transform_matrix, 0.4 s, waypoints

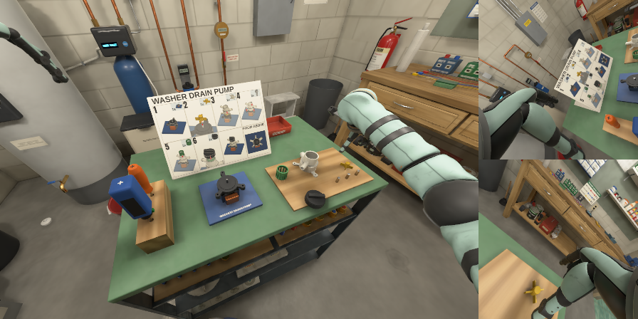R 696 -302 99, 1 1 -100, 38 -93 -1, 60, tips 13 -11 103, 13 87 104, 5 37 63. L 391 392 397, 0 0 -100, -100 0 0, 81, tips 13 10 103, 18 -89 104, 3 -90 105. Base. Head 10 32. Camera 180 16 479, 72 14 -68, 17 -99 -3
right matrix: 0.926 0.378 0.011 0.696 0.377 -0.926 0.012 -0.302 0.014 -0.007 -1.000 0.099; gripper: 0.060; thumb: 0.013 -0.011 0.103; index: 0.013 0.087 0.104; middle: 0.005 0.037 0.063
left matrix: 0.002 -1.000 0.001 0.391 -1.000 -0.002 0.000 0.392 0.000 -0.001 -1.000 0.397; gripper: 0.081; thumb: 0.013 0.010 0.103; index: 0.018 -0.089 0.104; middle: 0.003 -0.090 0.105
base: 0.000 0.000 0.000
head: 0.170 0.560

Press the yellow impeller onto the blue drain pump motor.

right matrix: 0.935 0.355 -0.003 0.693 0.355 -0.935 -0.001 -0.304 -0.003 0.000 -1.000 0.098; thumb: 0.013 -0.010 0.103; index: 0.013 0.089 0.104; middle: 0.005 0.037 0.062
left matrix: 0.001 -1.000 0.001 0.391 -1.000 -0.001 -0.001 0.392 0.001 -0.001 -1.000 0.397
